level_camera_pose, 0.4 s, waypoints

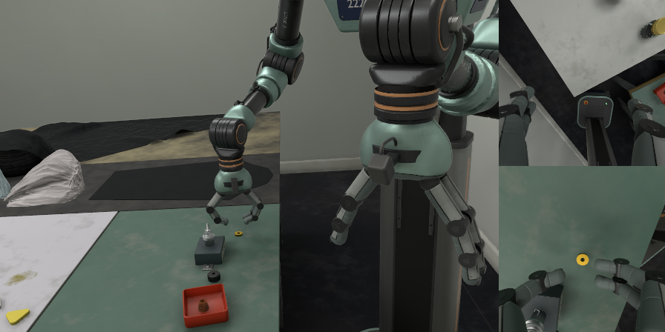R -74 522 1059, 0 100 0, 99 0 15, 35, tips 0 -29 129, 12 23 131, -12 23 131. L 145 268 454, 0 100 0, -80 0 60, 126, tips 0 75 145, 12 -74 147, -12 -74 147. Camera 557, -3 33 94, 100 8 0
R482630515500600500599500515035t500500500i500500500m500500500 L536567364500600500420500560126t500500500i500500500m500500500

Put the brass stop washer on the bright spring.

R482631515500600500599500515030t500506500
